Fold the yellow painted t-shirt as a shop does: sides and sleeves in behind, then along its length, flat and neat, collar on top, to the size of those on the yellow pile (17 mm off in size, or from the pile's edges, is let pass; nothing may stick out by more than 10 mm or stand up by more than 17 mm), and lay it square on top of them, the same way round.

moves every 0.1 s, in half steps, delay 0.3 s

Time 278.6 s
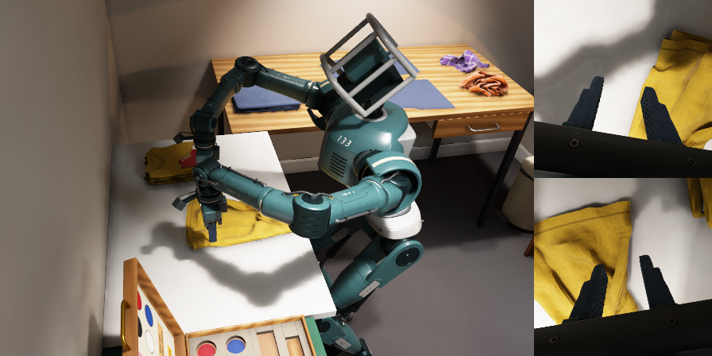C539 R457757559500600499499501600036e487694627 L467749492500600500476500597042e528690449

R480520503
R488512501500502502500
hold
hold
hold
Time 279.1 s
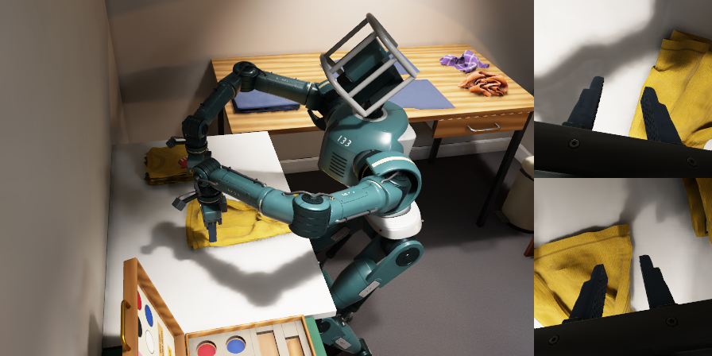C539 R451762560501600499503501600036e486697626 L467749492500600500476500597042e528690449

R500504500 L494506506500500500497
R498508502502502500500e500496496 L487510511500500500494
R496514504502504500500 L483516517
R494514504500504500497 L481522519500500500496
R496518504500504498497 L477528520
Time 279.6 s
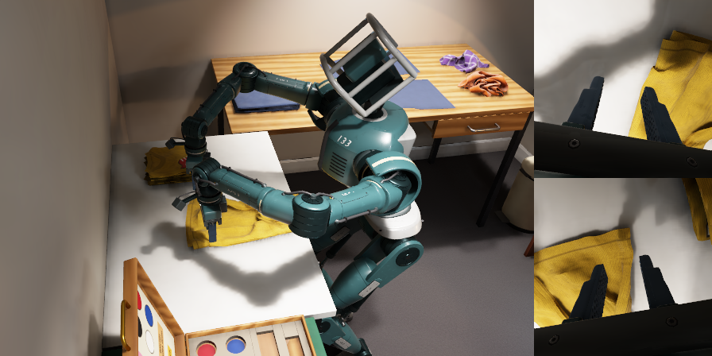C539 R451763560500600500503500600036e486697625 L466750493500600500476500597036e527691450

R496520504500506500500 L476532522500500500497
R496522504 L478534523
R496524504500504500500 L481538519500500500497
R496524504500504500500 L483540515e485516521
R498524502500504500500 L487540513
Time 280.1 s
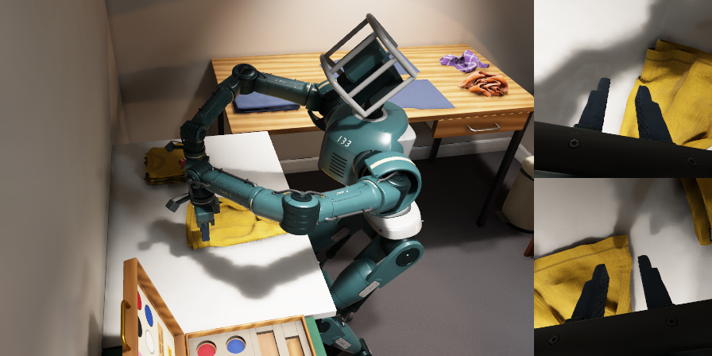C539 R449767561500600500508500600033e486699625 L461757498500600500476500597029e521695457

R500522500 L491538509
R500522500500502500500 L495540508
R500520500500502500500 L498538504
R500518500 L500534504500500502497
R500514498 L498526502500500502497
